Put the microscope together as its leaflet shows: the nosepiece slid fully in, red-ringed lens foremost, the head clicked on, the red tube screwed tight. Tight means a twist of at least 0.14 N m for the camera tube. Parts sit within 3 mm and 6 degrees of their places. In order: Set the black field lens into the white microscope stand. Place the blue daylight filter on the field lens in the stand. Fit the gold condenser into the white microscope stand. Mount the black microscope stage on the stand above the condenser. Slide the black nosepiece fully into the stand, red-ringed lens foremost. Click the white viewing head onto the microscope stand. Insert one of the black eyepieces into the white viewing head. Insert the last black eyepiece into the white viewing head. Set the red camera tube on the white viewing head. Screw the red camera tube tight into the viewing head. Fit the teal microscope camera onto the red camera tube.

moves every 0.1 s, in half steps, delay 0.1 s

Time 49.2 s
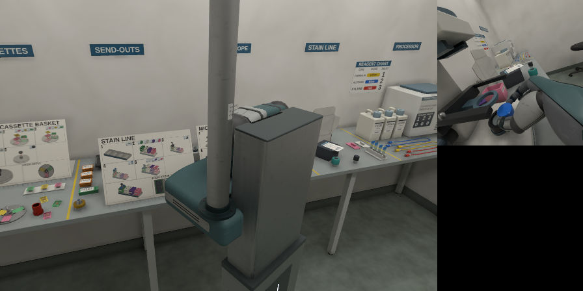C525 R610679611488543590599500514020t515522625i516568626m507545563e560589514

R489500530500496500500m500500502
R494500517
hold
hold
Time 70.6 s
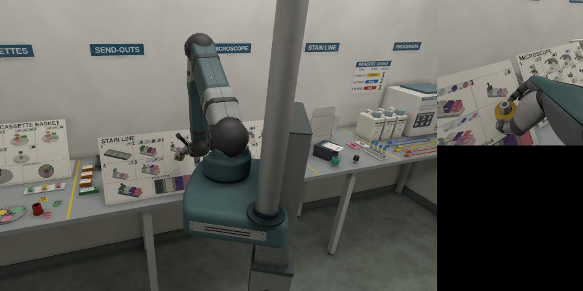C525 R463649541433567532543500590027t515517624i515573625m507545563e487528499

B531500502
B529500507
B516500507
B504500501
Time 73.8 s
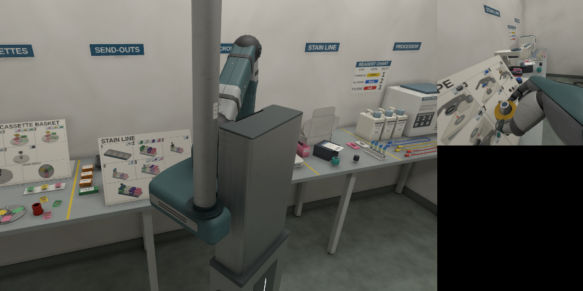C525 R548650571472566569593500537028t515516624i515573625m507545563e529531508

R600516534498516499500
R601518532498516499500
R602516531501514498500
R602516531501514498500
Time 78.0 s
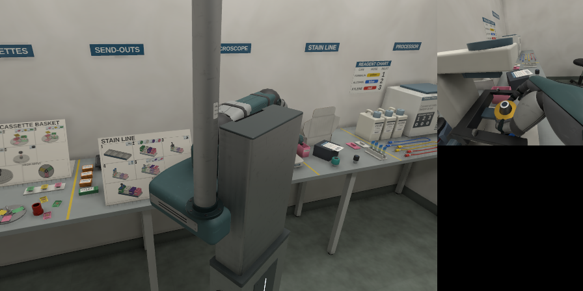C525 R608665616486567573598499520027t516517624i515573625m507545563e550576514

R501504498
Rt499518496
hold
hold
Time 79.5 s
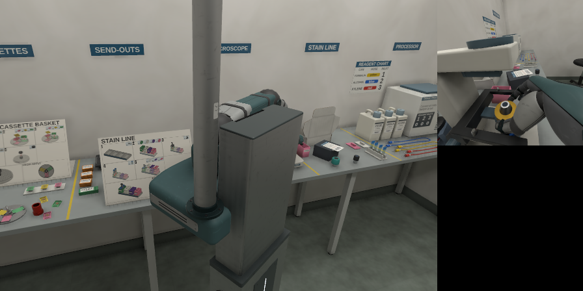C525 R609665616486567573598499520030t515516625i515577626m507545563e550576514

Rt501492499
hold
Rt502490500
hold
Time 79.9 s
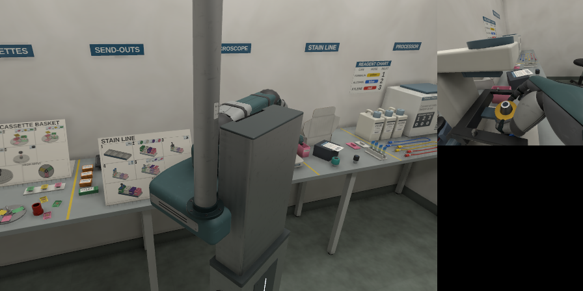C525 R609665616486567573598499520030t515517624i515577626m507545563e550576514

Rt502489500
Rt503488499
Rt503487499
hold
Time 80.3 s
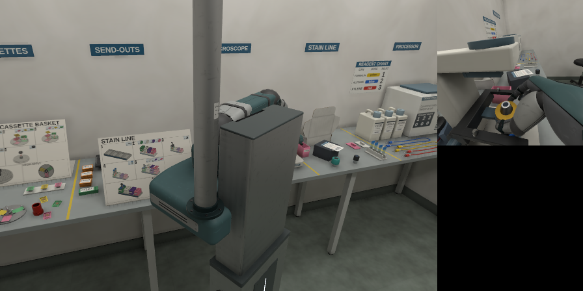C525 R609665616486567573598499520029t515517624i515577626m507545563e550576514

Rt503486499
Rt503485499
Rt503484499i500502500
R503504483t503483499
R508502465501504498500t504482498
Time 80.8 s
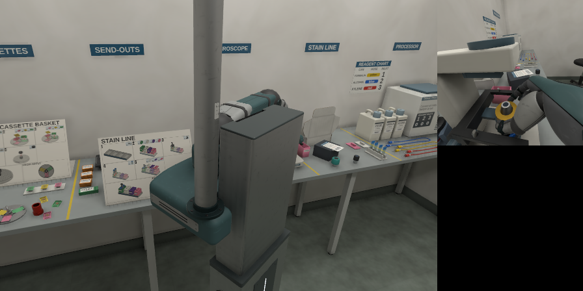C525 R609665616486567573598499520029t518517625i515577626m507545563e550576514

R514500446500506500500t503481498
R518496432500508500500t495495500i500494499m499499511
R522496430498508499500t492511500i501488498m500499508
R525494429498508499500t493520498i502483496m500500502
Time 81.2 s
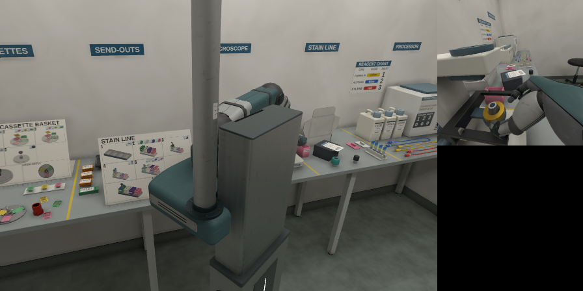C525 R612664603489567573599499515025t518517624i516569624m506544571e553568511

R525488436501508498500t497517498i502488498m500500497
R518486453501506498500t498494501i499513502m500500502
R511492472500504500500m500500503
R503498490t498489501
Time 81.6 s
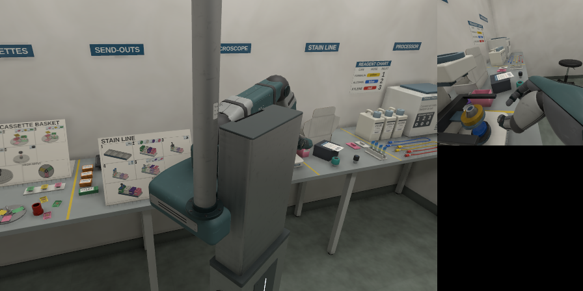C525 R616662594493567574599499511025t516519625i516574625m506544571e556561507

Rm500500504
R497498501
Rm500500502
hold
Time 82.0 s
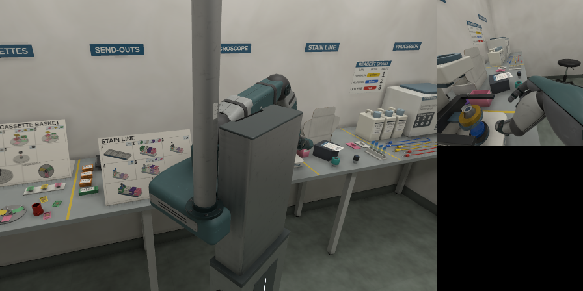C525 R616662594493567574599499510031t515515624i515578625m506544574e556561507

hold
R501482494496496495500t500494500i500506500
R505462487491492488500
R507440479487488483500
R508426474482486478500
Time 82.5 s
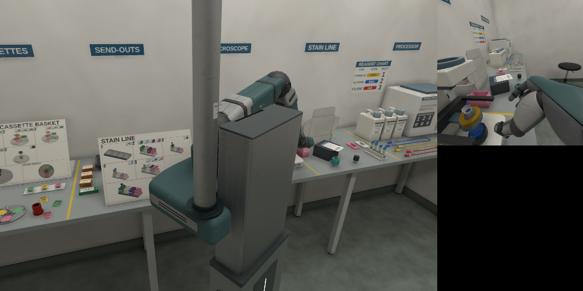C525 R616657592494571571599494514039t515510624i515584625m506544574e555554505

R509416473480484475500
R509414473480484475500
R507416472479484476500
R507416472477484475500
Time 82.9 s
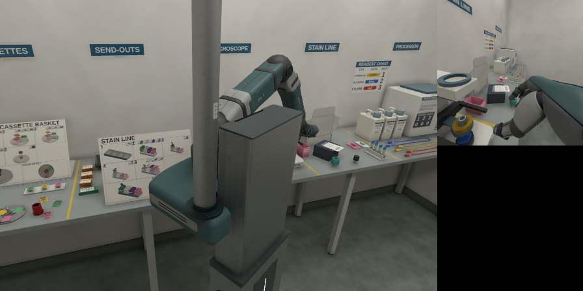C525 R619639586501580559594479527040t515509624i515584625m506544574e552538499

R508416474478482474500
R507418476478482474500
R504428477481484477500
R505438480483488481500
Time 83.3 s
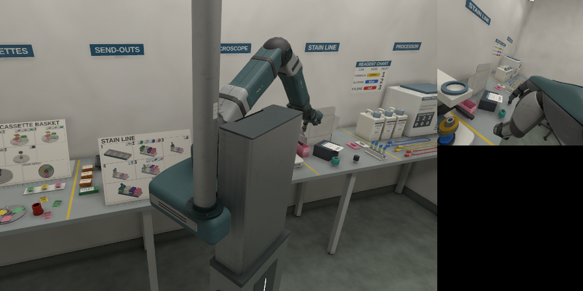C525 R621620579511589545583467545040t515509624i515584625m506544574e548525492

R503454486487490486500
R503472490491494492500
R502488497495498497500
hold
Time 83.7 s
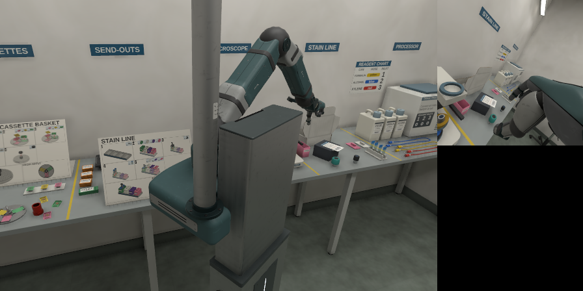C525 R621613576516591539578464551040t515509624i515584625m506544574e546521488

R500498500
R500500500500500500500
hold
R500500500
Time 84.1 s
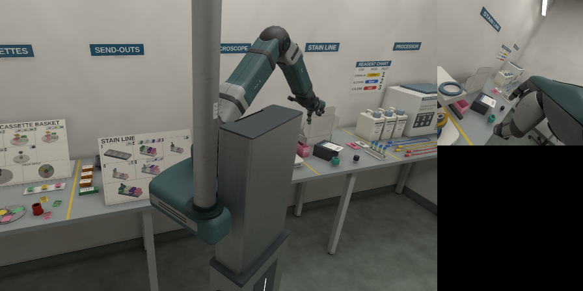C525 R621613576516591539578464551040t515509624i515584625m506544574e546521488

B500500501
B503500507
B509500518
B516500532
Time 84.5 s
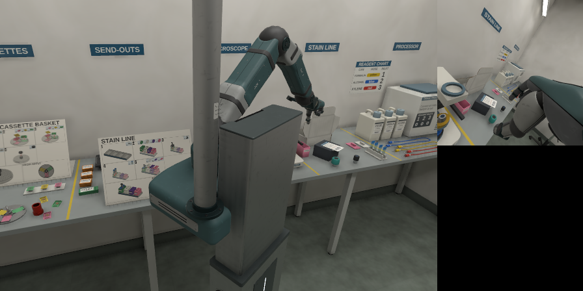C525 R618613579515591540577464553040t515509624i515584625m506544574e543521490

R493500503 B522501545
B527501556
R497500501 B531502564
B534502571
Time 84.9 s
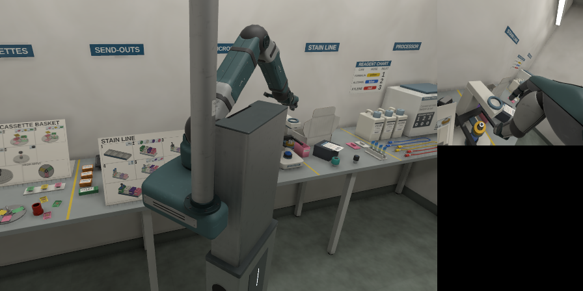C525 R584613601508591541568464565040t515509624i515584625m506544574e525521501

B536503575
B537503576
R499498499 B537503575
B535503571
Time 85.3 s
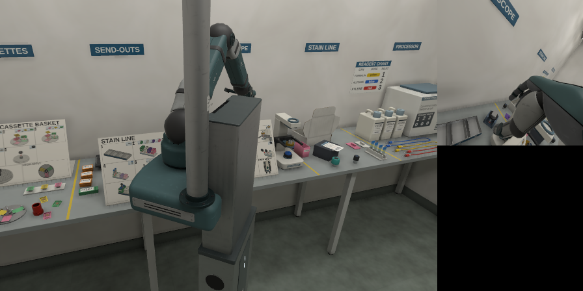C525 R530613621499591542551464578040t515509624i515584625m506544574e496521510

B532502566
B529502558
R502500499 B525502549
R500500500 B519501538
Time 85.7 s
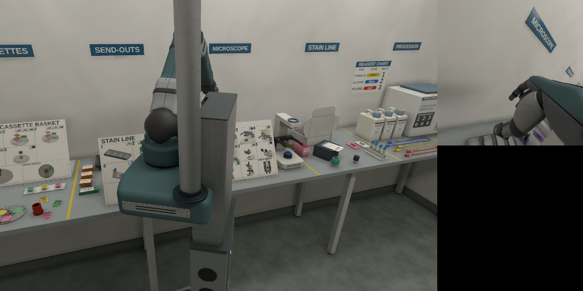C525 R482613629490591541535464587040t515509624i515584625m506544574e472521513

R503500501 B512501525
B506501513
R504500500
R502500499 B500501502
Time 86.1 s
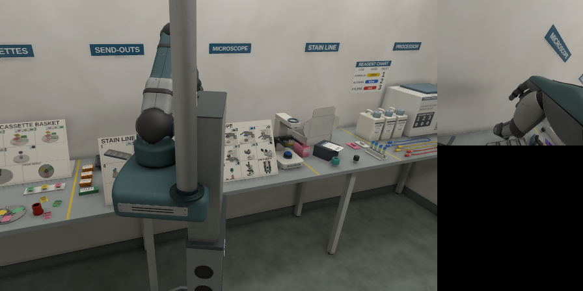C525 R475613629489591541532464588040t515509624i515584625m506544574e466521514

B501501504
B502501506
B503501507
B504501508
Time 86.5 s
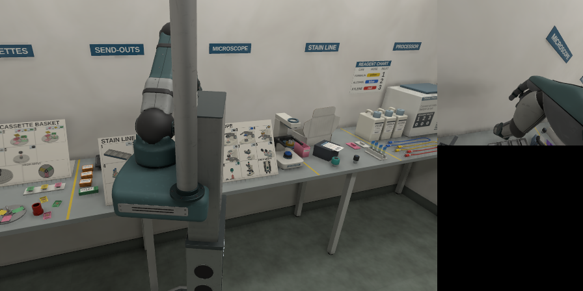C525 R471613629489591541531464588040t515509624i515584625m506544574e464521513

B505501509
B505501510
B505501511
B506501512
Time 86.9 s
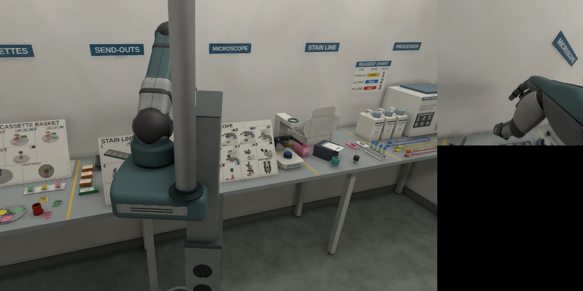C525 R463613629487591540528464589040t515509624i515584625m506544574e460521513

B507501513
B507501514
B508501514
B508501515
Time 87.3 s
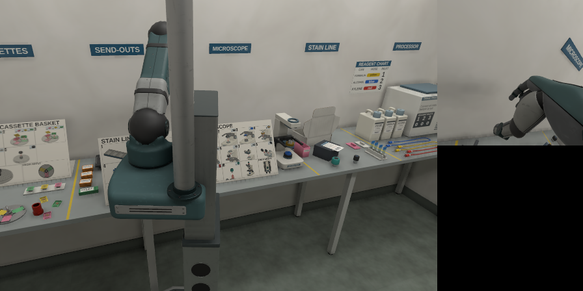C525 R451613629485591540523464590040t515509624i515584625m506544574e454521513

B508501516
B508501517
B509501517
B509501516
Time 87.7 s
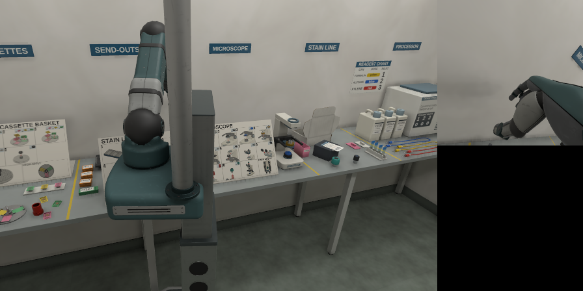C525 R438613627483591539519464592040t515509624i515584625m506544574e447521512

B508501516
B508501517
B508501518
B508501517
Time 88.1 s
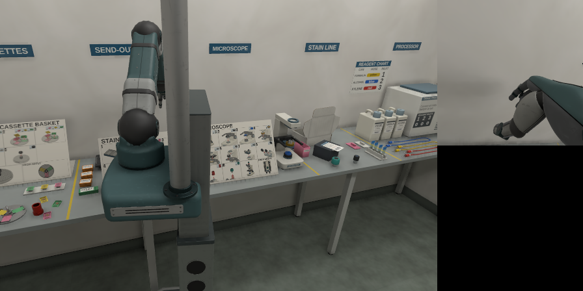C525 R425613625481591538514464592040t515509624i515584625m506544574e440521511

B508501516
B508501515
B507501514
B506501514
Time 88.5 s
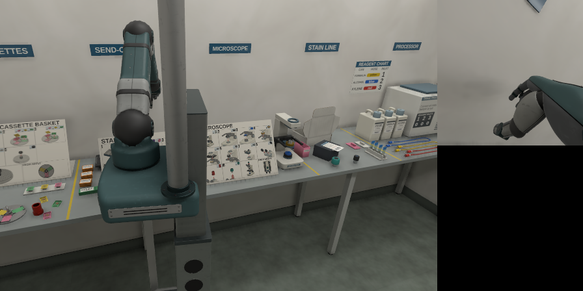C525 R415613623480591537510464593040t515509624i515584625m506544574e434521509

B506501514
B506501513
B505501511
B505501510
